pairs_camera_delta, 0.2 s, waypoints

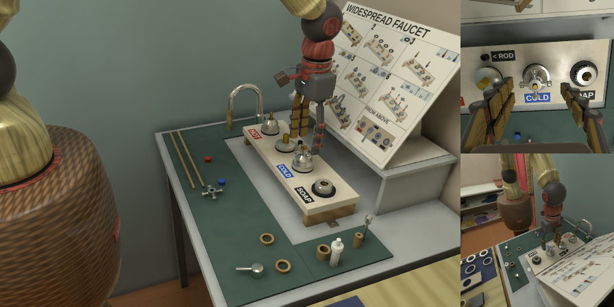R 187 -36 886, 1 83 56, 32 53 -79, 72. Camera 599, -1 -84 -55

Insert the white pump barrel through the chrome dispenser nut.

position x=+7 y=+27 z=-64 rotation rx=-0.3 ry=-0.2 rz=+0.0 grip=-35
